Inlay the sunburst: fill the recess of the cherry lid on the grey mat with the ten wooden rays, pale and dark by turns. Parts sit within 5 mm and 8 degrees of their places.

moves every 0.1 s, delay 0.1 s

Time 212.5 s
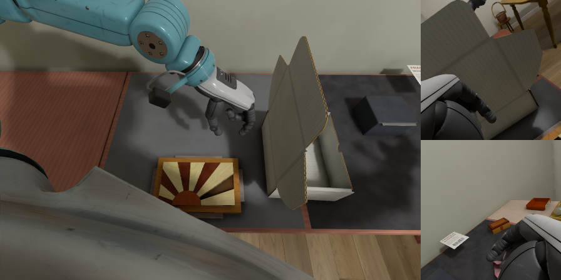C560 R644581289473557578594500533024t515519624i515574625m506544574e620498204 L511587308503599483400502495020t515477624i515429625m507457574e415532328 E526560

L503481516495478499500
L503481516496478499500
L504480515497477499500e498491499
L504480514497477498500e499490499
L504479513498477498500e501490500
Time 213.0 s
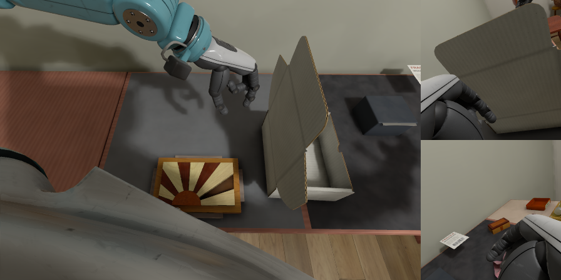C560 R644580289473557578595500533024t515519624i515574625m506544574e620498204 L513577316513597479410502456020t515477624i515429625m507457574e412528327 E526560

L503479513498477499500e504489501
L504479513498477499500e507488502
L505479513499477499500e511486503
L505478512499477499500
L504479511499476499500
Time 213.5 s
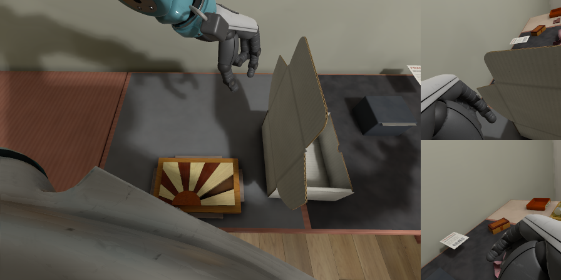C560 R644581289473557577594500533024t515519624i515574625m506544574e620498204 L516566323523596484436503423020t515477624i515429625m507457574e415522327 E526560

L504478510500476499500
L505477509500477499500
L505476508500477500500
L505477507500477500500e526475499
L506476504500477499500
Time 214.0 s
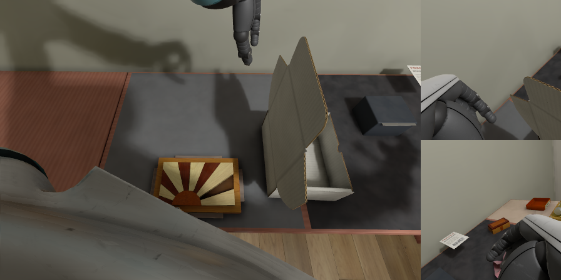C560 R644581289473557578595500533024t515519624i515574625m506544574e620498204 L518553328530595496478502403020t515477624i515429625m507457574e428510329 E526560

L506475501500477499500
L506476497500477499500
L507477494500477499500
L507478489500477499500e533471487
L507480485501477499500e531463479
